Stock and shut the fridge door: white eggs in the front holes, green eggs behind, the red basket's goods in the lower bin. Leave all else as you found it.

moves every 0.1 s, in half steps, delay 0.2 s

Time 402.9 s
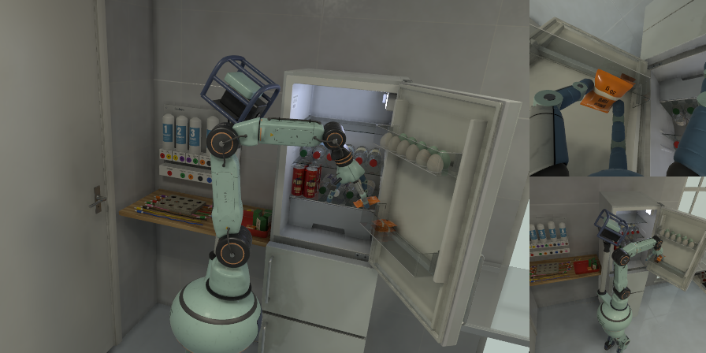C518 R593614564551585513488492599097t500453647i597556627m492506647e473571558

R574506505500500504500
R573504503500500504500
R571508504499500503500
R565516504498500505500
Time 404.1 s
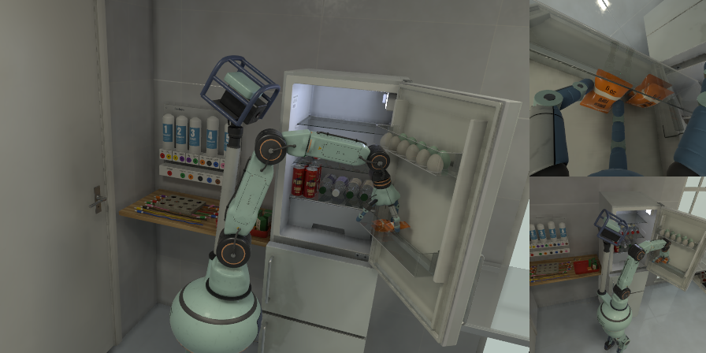C518 R621636566538592511489493599097t500453647i597556627m492506647e510573558

R504530500499500507500
R500522500500500504500
R498520501500500504500
R498516501
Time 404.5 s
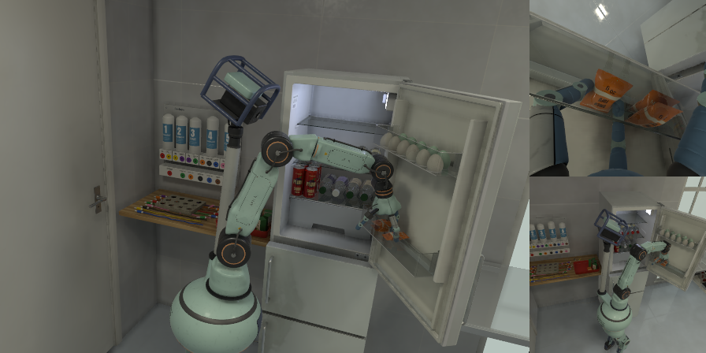C518 R622645566532594509490494599097t500453647i597556627m492506647e515575558

R500510500499500503500t500502500
R500510500t500504499
Rt500506499
Rt500507499
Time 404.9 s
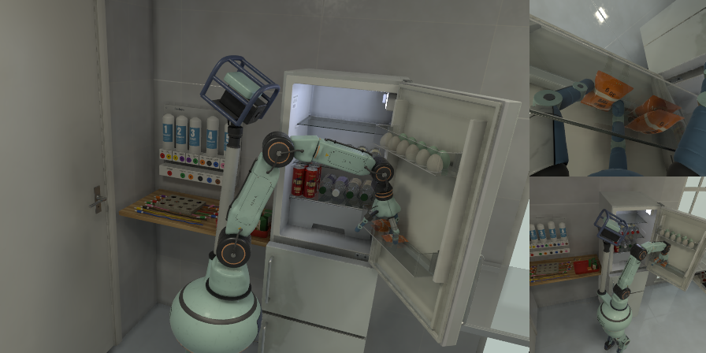C518 R622646566531595508490495599096t500454647i597556627m492506647e517575558

Rt500504499m499499500
Rt500488500m496501500
Rt500488500m496501500
Rt500488500m496501500
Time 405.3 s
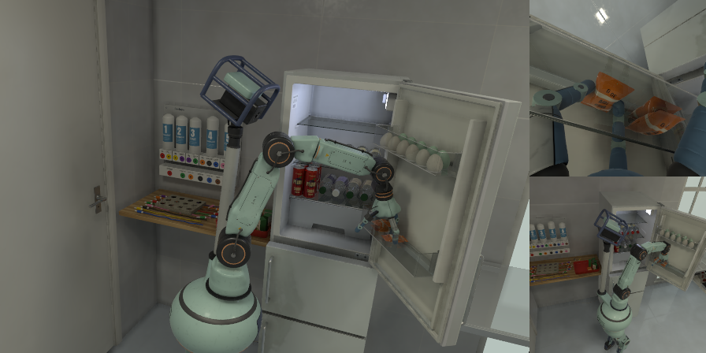C518 R622647566531595508490495599096t500455646i597556627m492506647e517575558

Rt500488499m497501500
Rt500488499
Rt500488499
hold
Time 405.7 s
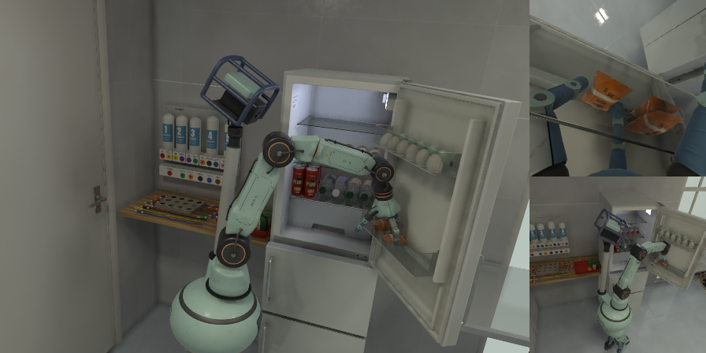C518 R622647566531595508490495599106t500443645i597556627m488508647e517575558

Rt500498501
Rt500504503
Rt500505503
Rt500505503
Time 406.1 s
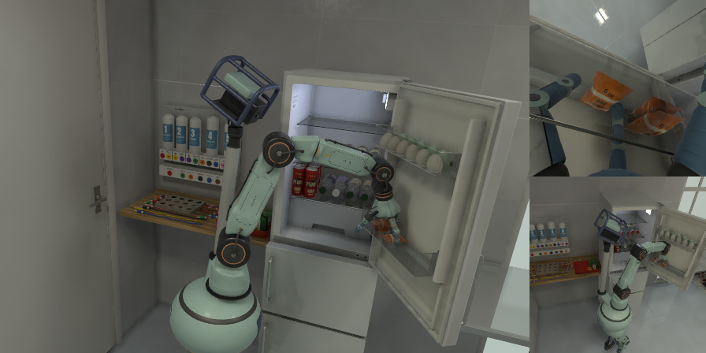C518 R622647566531595508490495599112t500436645i597556627m487508647e517575558

Rt500505503
R501508502
Rt500504501
R503500503506500499500t500504499
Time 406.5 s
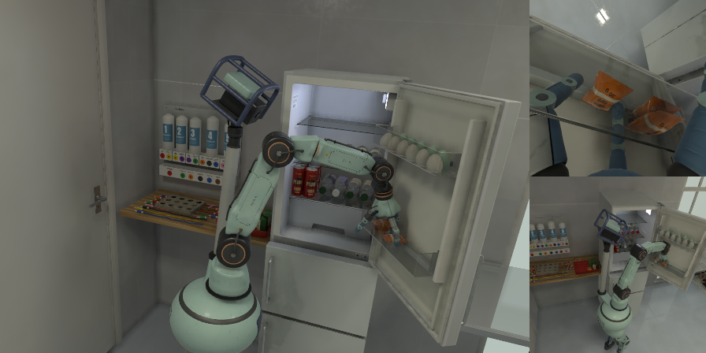C518 R622646566531595507490496599111t500438648i597556627m487508647e517575558

R504488505509502496500t500503497
R499466503509502492500t500501496
R491444500508500488500t500497498
R490432498506500489500t500496501
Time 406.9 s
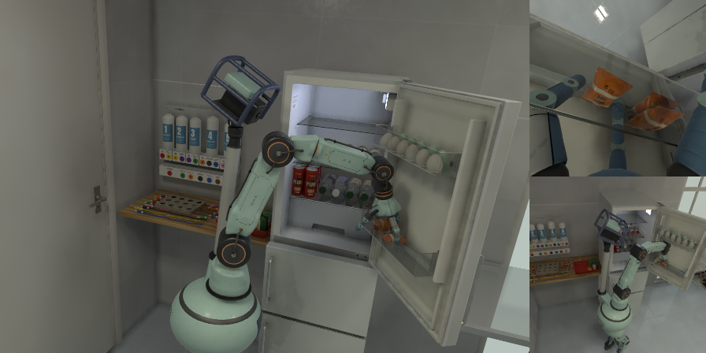C518 R622645567533594509490494599108t500441646i597556627m487508647e516575558

R495430498503500492500
R497430497501500493500
R492432497501500493500
R466448493502500490500
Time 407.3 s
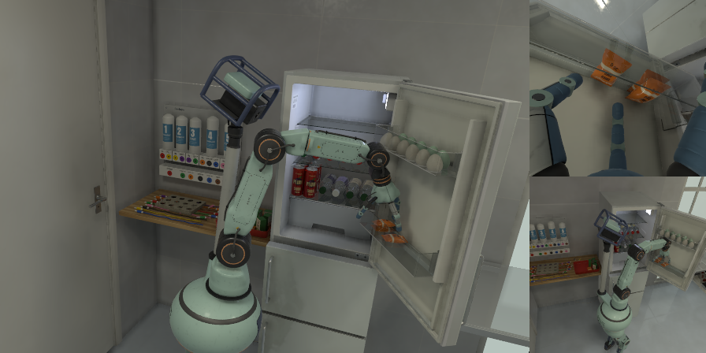C518 R621630566540591512490491599111t500437646i597556627m487508647e510573557

R437472486502500490500
R419490483502500490500
R417498484502500490500
R431502486500500491500
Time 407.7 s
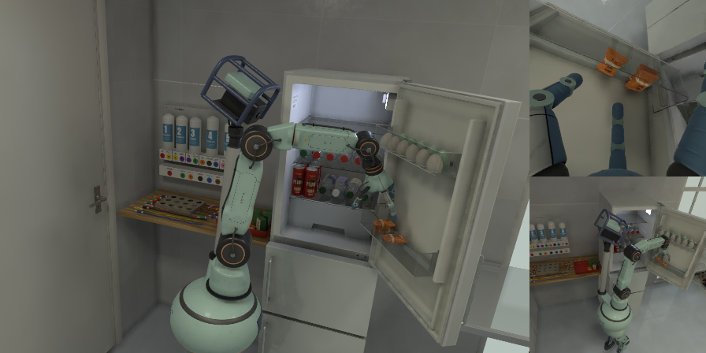C518 R612621564546588514489490599111t500437646i597556627m487508647e499571557

R448502490499500494500
R469502494501500497500
hold
hold
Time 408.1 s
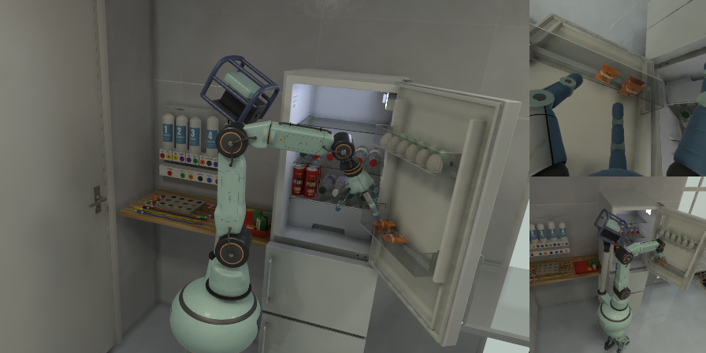C518 R598621561552584514489490599111t500437646i597556627m487508647e480570558

R502500499
hold
Rt500501500m506496500
hold
Rt500501500
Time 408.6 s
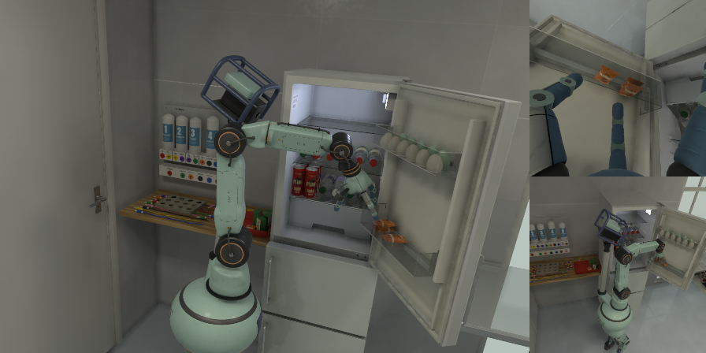C518 R598621561552584515489490599111t500437646i597556627m487508647e479570558

hold
hold
hold
hold
hold
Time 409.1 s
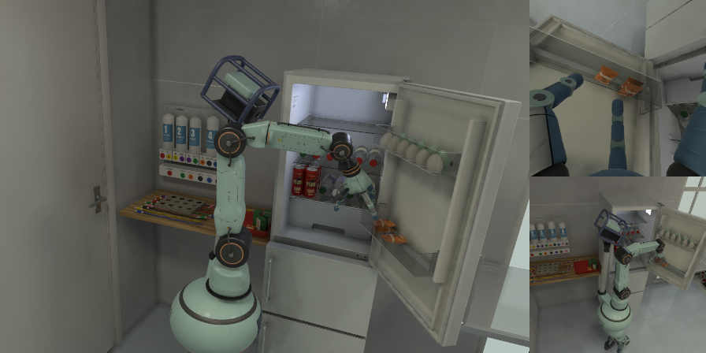C518 R598621561552584515489490599106t500438646i597556627m493504647e479570558

hold
hold
B500500501
B499500507
B497500516
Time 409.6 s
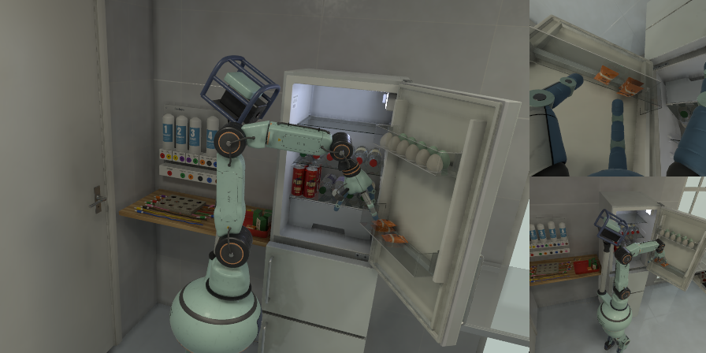C518 R598621561552584515489490599106t500438646i597556627m493504647e479570558

B495500526
B493500536
B491500545
B489499553
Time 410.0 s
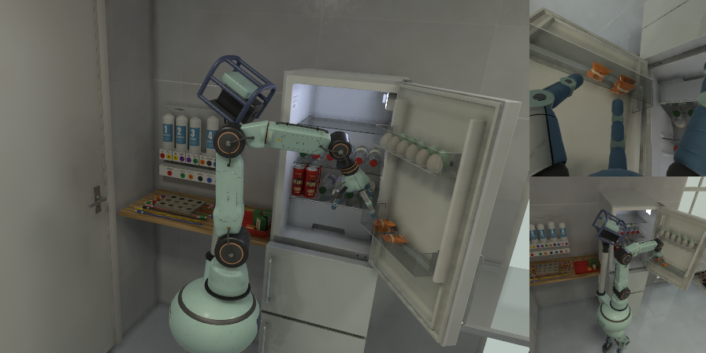C518 R596621567551584518483490598106t500438646i597556627m493504647e478570558

B488499560
B487499567
B486499572
B485499576
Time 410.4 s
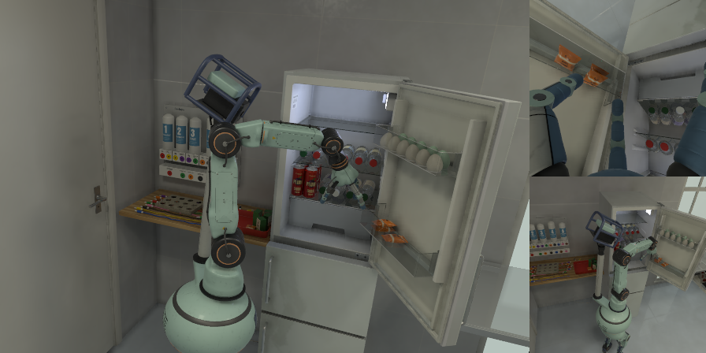C518 R588621585547584526467490594106t500438646i597556627m493504647e473570556

B485499578
B485499580
B485499581
B485499581
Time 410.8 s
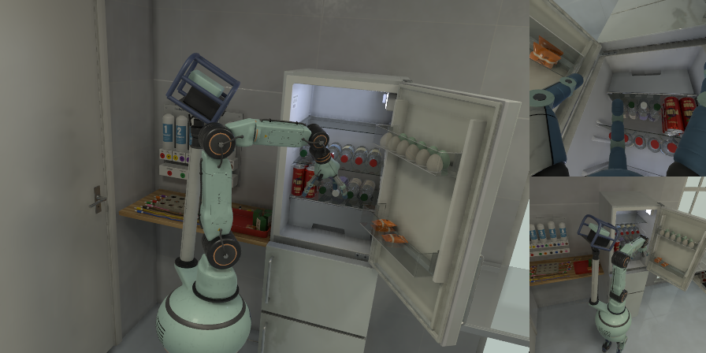C518 R570621608539584537444490582106t500438646i597556627m493504647e466570551

B485499577
B485499574
B486499569
B488499563
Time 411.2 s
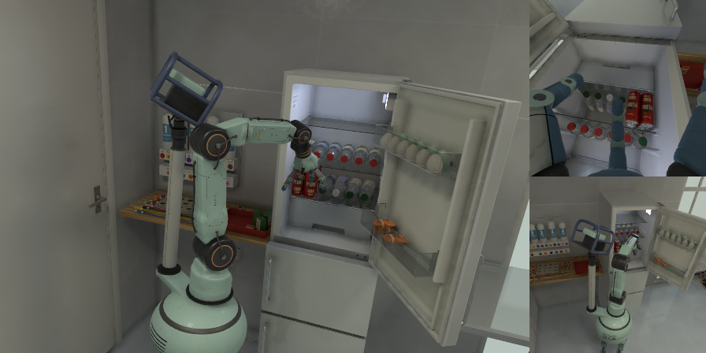C518 R552621624530584544428490569106t500438646i597556627m493504647e463570546

B489499557
B491499549
B492500540
B494500531
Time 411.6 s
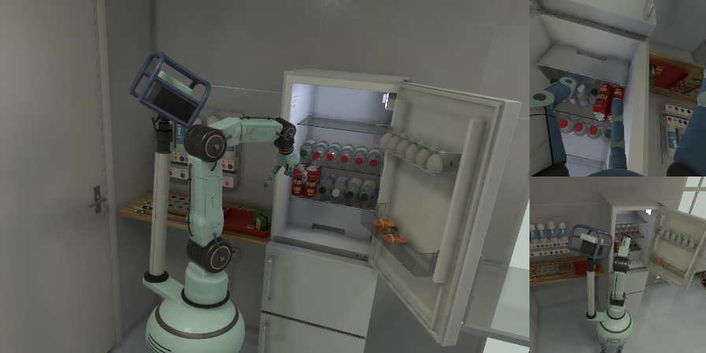C518 R533621634522584549417490554106t500438646i597556627m493504647e460570541

B496500521
B498500511
hold
hold
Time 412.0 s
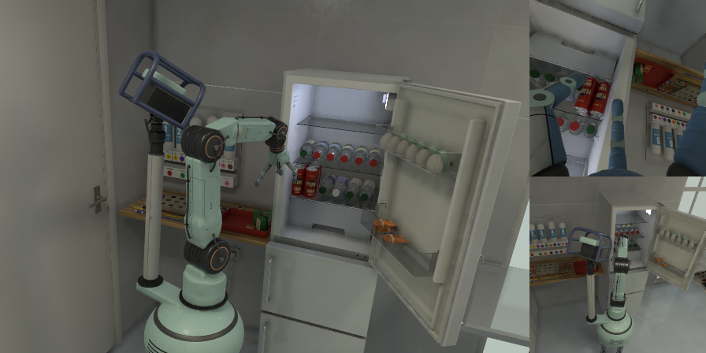C518 R524621637517584551412490547106t500438646i597556627m493504647e459570538

hold
hold
R483522494498504499500
R463546491497510498500
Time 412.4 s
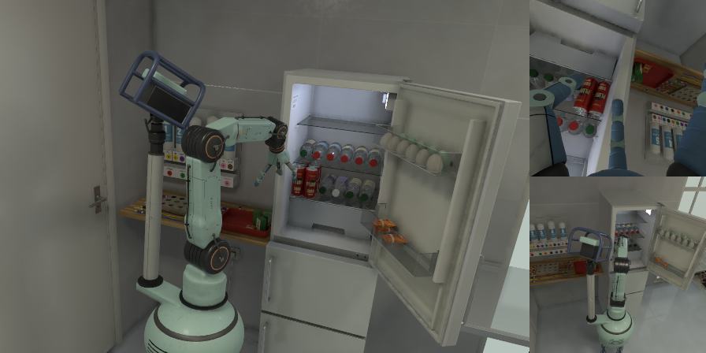C518 R524621637517584551412490547106t500438646i597556627m493504647e459570538

R446562488497514498500
R438572485495518497500
R435580488495518497500
R437582496495518497500
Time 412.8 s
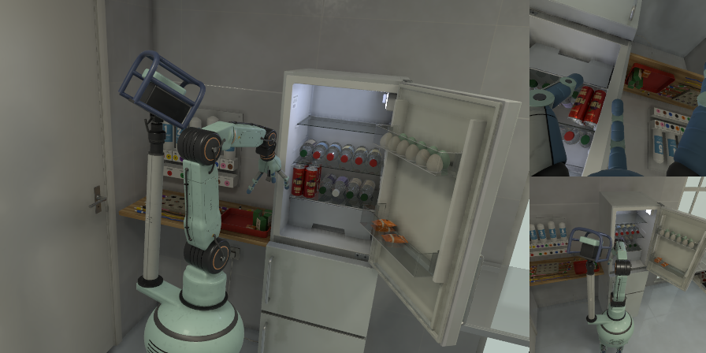C518 R516632635522585547416492554106t500438646i597556627m493504647e457570533

R442582513494518499500
R447580536494518499500
R460572560495518497500
R472562579497514498500
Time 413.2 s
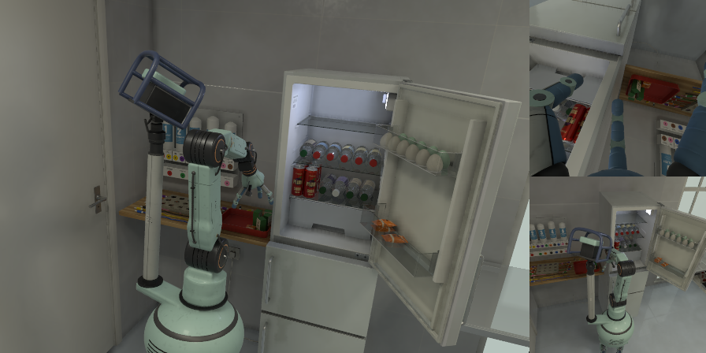C518 R502651637531587539425497566106t500438646i597556627m493504647e464570532

R485552592497512501500
R494544597498510499500
R497538599498508499500
R497536599498508499500
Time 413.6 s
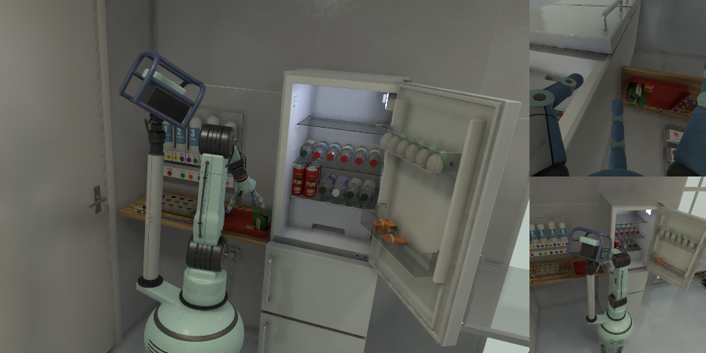C518 R498662653536587533431500573106t500438646i597556627m493504647e468570550

R500536599500508500500
R499538600500508500500
R499538600499508497500
R499538600499508497500
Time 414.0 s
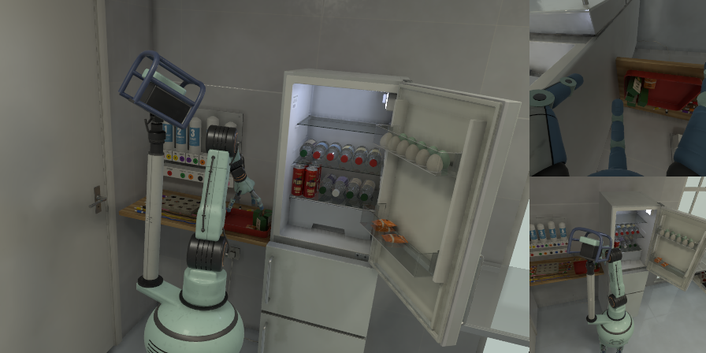C518 R497670674538588529436502577106t500438646i597556627m493504647e470576575

R499538600498508499500
R500536599498508499500
R499534596501508498500
R499532589501508498500
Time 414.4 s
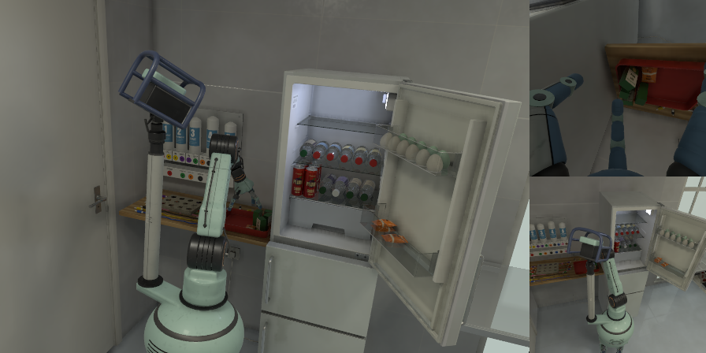C518 R496679696541588524441505581106t500438646i597556627m493504647e469588598

R499528570501506498500
R499520551501504498500
R499510528
hold
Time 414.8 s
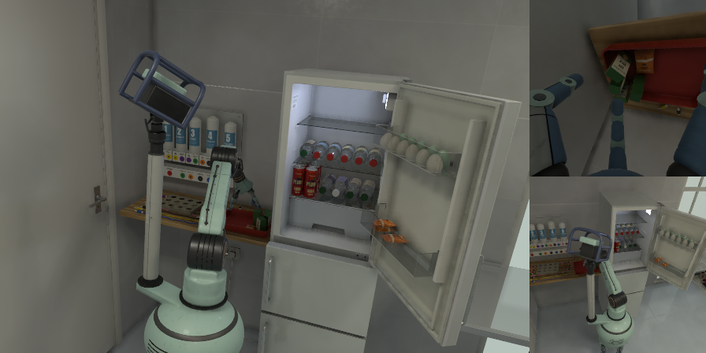C518 R496686714543588521446506584106t500438646i597556627m493504647e468606617

hold
hold
R516518512500498500500
R530538523
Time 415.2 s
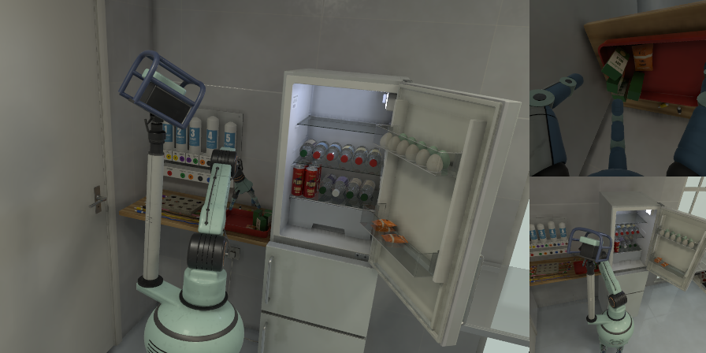C518 R496686715544587522446506584106t500438646i597556627m493504647e468608618

R539552529499496502500
R538554526
R525556516500498500500
R513556510
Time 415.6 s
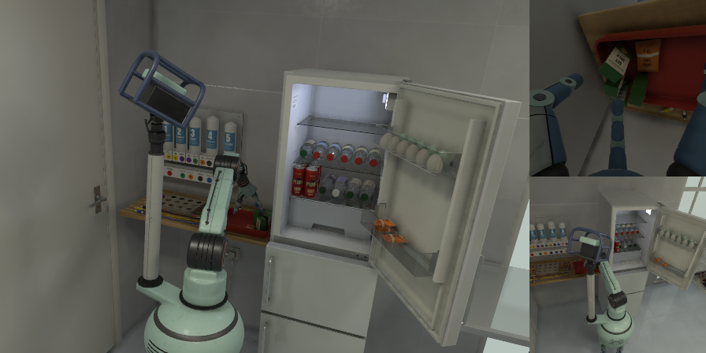C518 R503696721542588522444506583106t500438646i597556627m493504647e472616624

R504550505
R502542501
R501534498
R500524500
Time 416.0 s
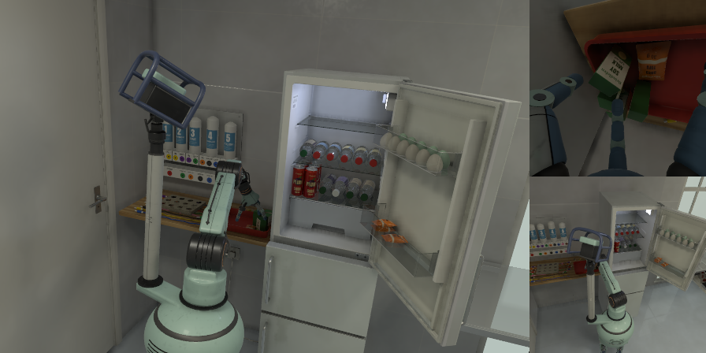C518 R505705722543588522444506583106t500438646i597556627m493504647e473621626

R500516496
R503510492
R503504495
hold
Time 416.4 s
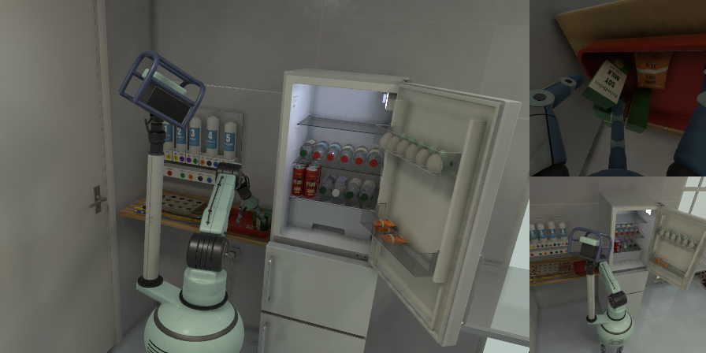C518 R505710721543588522444506583106t500438646i597556627m493504647e473623627

Rm501500499
Rm501499499
Rt500509501
Rt500514501
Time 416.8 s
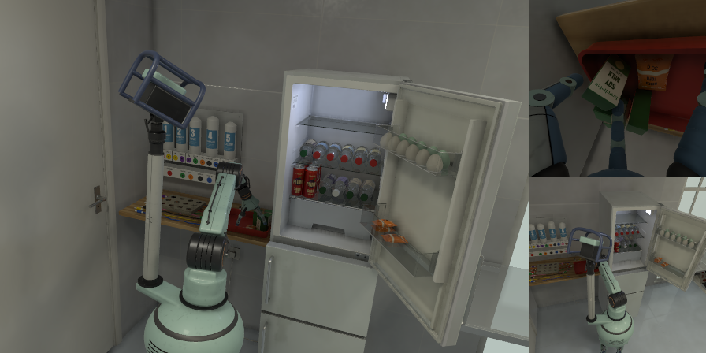C518 R505711721543588522444506583106t500438646i597556627m493504647e473623627

Rt500514501
Rt500512500m500498500
Rt500514499
Rt500514499m499495500
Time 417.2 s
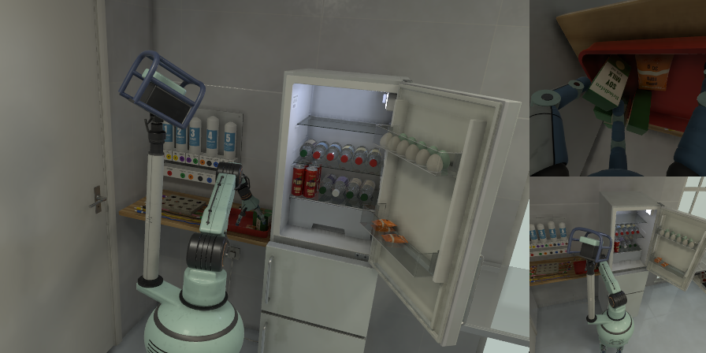C518 R505711721543588522444506583098t500450648i597556627m493506647e473623627

Rt500515498m500493498
Rt500515498m502490497
Rt500515498m505489496
Rt500515498m505488495
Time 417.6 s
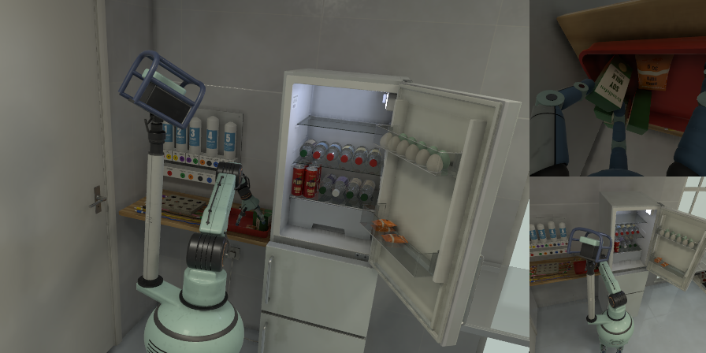C518 R505711721543588522444506583097t500455648i597556627m491509648e473622627

hold
hold
R500492500
R500480500
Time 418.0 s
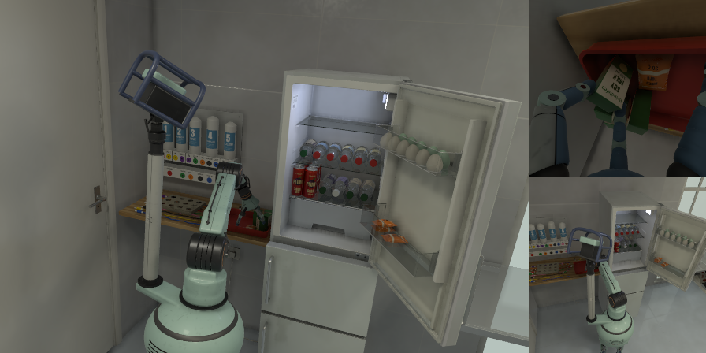C518 R505710721543588522444506583097t500456648i597556627m491509648e473622627

R500462500
R500444500
R500424500
R500408500
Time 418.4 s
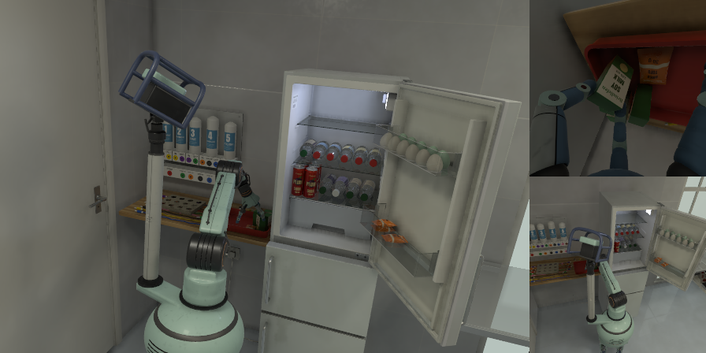C518 R505705721543588522444506583096t500457648i597556627m491510648e473621626

R499398494
R497400486
R492414460
R485436429500498500500
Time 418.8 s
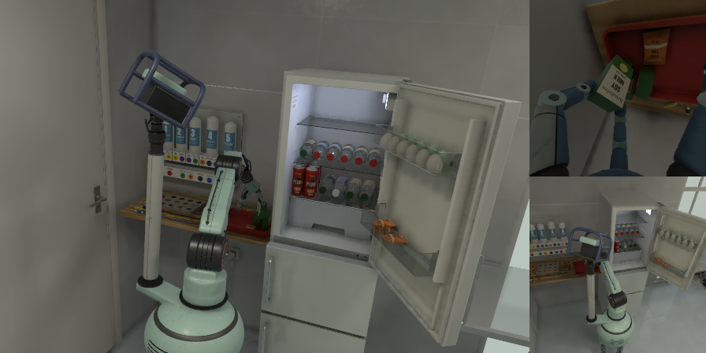C518 R505685720542588523444506582096t500457648i597556627m491510648e473614622

R481460406501498498500
R480480396
R479492393
R479494393498498499500
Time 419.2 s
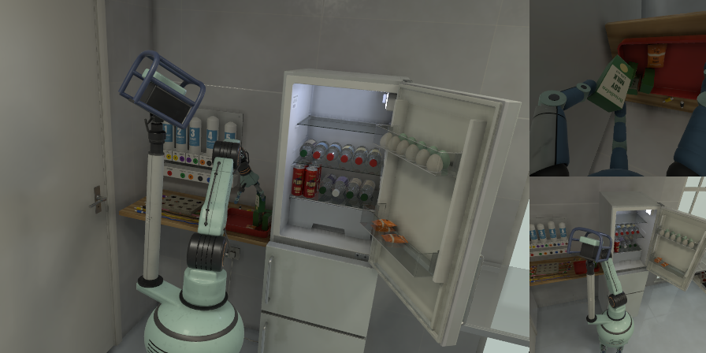C518 R502673704543587524443505582096t500457648i597556627m491510648e471597608

R479494393
R479492390
R478492392499500502500
R478492392500498500500
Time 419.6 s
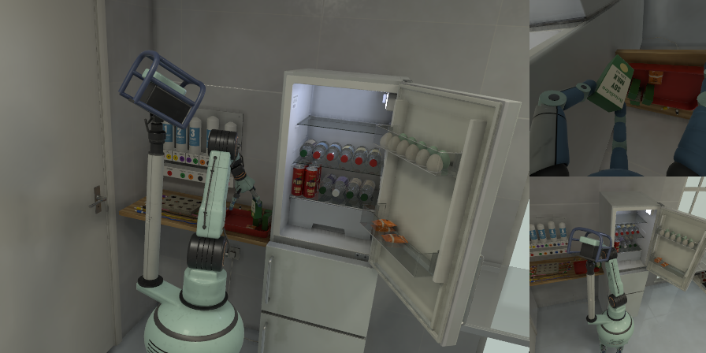C518 R498672681543587525442506581096t500457648i597556627m491510648e469582589

R478492392
R480492391
R483488391498498499500
R489482392498496499500
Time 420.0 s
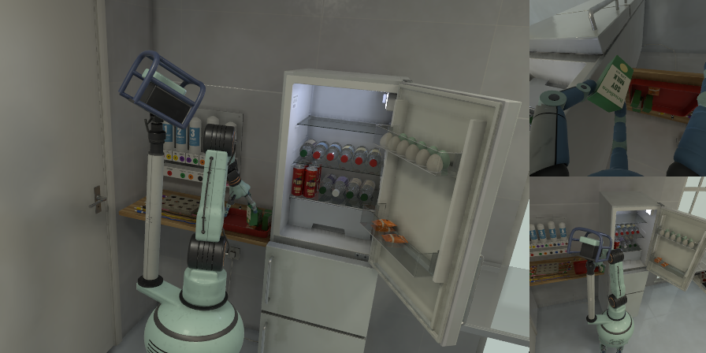C518 R493670657543586526441505581096t500457648i597556627m491510648e468573568

R501470397499494497500
R514456402502492497500
R532440419503490495500
R548426438504486493500
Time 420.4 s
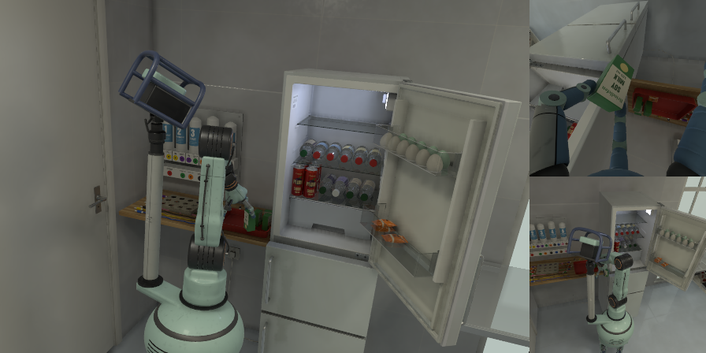C518 R492665634544585529438505578096t500457648i597556627m491510648e468570544

R561420463505484492500
R570416482505484492500
R571418499505484492500
R574418510505482492500
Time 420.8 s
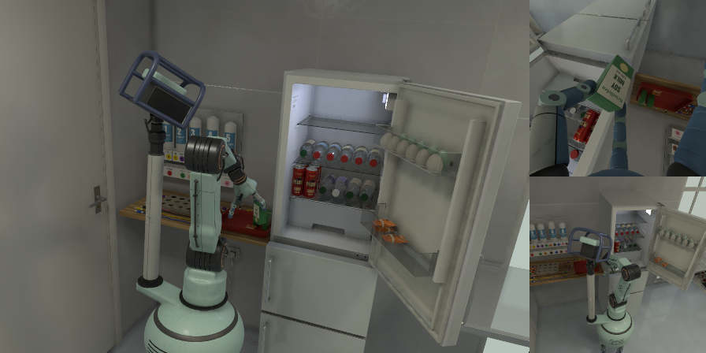C518 R505648623544581539429505570096t500457648i597556627m491510648e461573517

R576420514505482492500
R578420515506484490500
R577420517508482491500
R575422516508482491500
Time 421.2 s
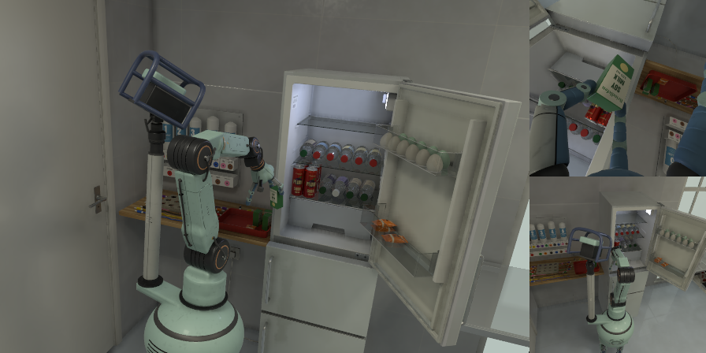C518 R519632625542578547421506562096t500457648i597556627m491510648e453574519

R571424514506484490500
R567430513505484492500
R555442513506486494500
R541458509506490494500
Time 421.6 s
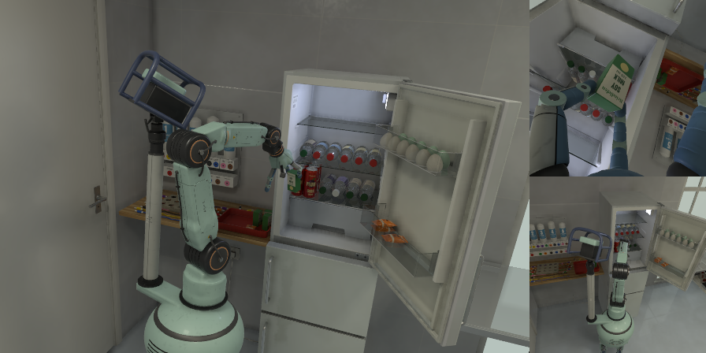C518 R535615629540572556415508552096t500457648i597556627m491510648e450572529

R521476504
hold
hold
hold
